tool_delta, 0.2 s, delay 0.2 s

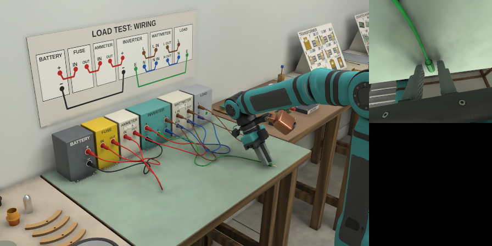R 300 724 1261, 46 83 -32, 57 0 82, 24. Camera 742, 0 42 91, 100 0 0

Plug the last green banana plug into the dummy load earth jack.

R500500501500500500476
